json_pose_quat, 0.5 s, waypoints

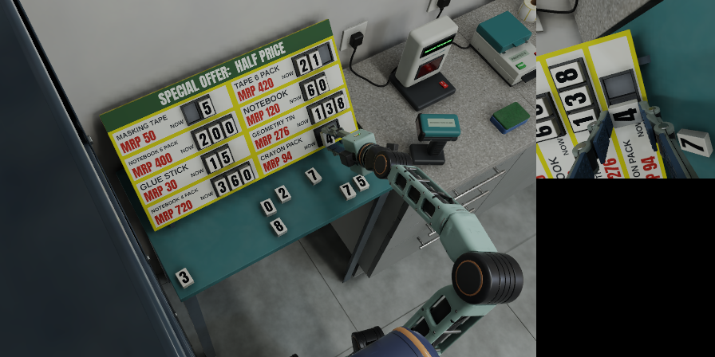R 616 -119 94, 75 14 -64, -63 -12 -77, 41. Base. Camera -84 331 1334, 45 -17 -87, -33 -94 2
{"arm": {"position": [0.616, -0.119, 0.094], "rotation": [0.324, -0.696, 0.581, -0.272], "gripper": 0.041}, "base": [0.000, 0.000, 0.000]}

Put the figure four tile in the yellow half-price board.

{"arm": {"position": [0.622, -0.118, 0.089], "rotation": [0.325, -0.696, 0.581, -0.270], "gripper": 0.032}}
